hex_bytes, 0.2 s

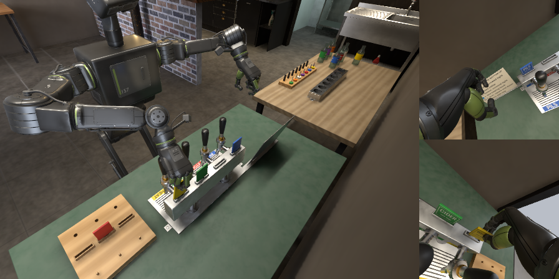R -76 561 388, -11 99 -13, 71 -1 -71, 1, tips 15 38 124, 24 54 126, 7 54 125, -10 43 56, -22 42 51. L 162 451 763, -1 100 -1, -74 0 68, 17, tips 17 -24 106, 17 -70 108, 6 -43 74, -10 -40 66, -21 -40 59. Base. Camera 1590, 2 69 73, 100 -3 0

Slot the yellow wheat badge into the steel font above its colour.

82B7E980D800800800FFF800800800800800800800800800800800800800800800800800800800800800D0F800800800800800800800800800800800800800800800800800800
